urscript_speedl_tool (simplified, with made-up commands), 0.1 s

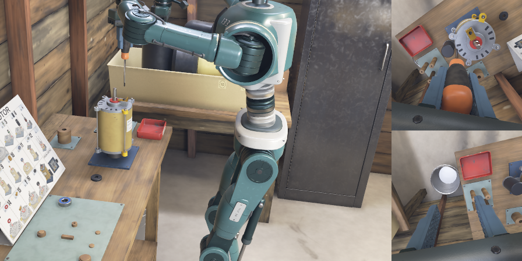R -92 536 1938, 1 100 1, -10 1 -99, 50. L -205 505 1692, -1 100 1, -78 0 -63, 29. Base. Camera 921, 3 43 90, 100 -7 0

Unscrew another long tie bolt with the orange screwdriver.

right: speedl(in_tool([0.000, 0.000, 0.000, 0.00, 0.00, 0.00]), a=5)
right: rq_move(139)
left: speedl(in_tool([-0.049, 0.075, -0.006, 0.04, 0.08, 2.08]), a=5)
left: rq_move(253)
set_base([0.000, 0.000, 0.00])
